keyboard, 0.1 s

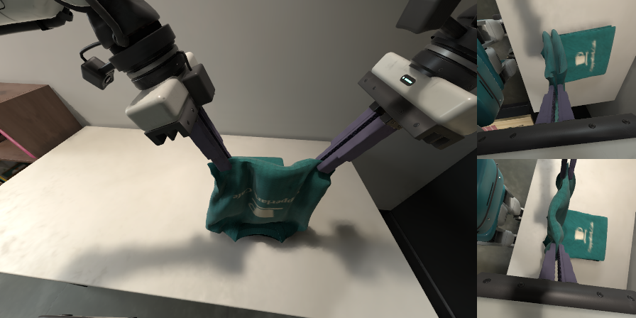R 162 213 206, -36 93 9, 3 -8 100, 6. L -27 214 212, 37 93 7, 3 -9 100, 7. Base. Camera 574, 0 70 71, 100 0 0

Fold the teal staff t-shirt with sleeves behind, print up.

R> a1 r4 s8 L> r4 s8
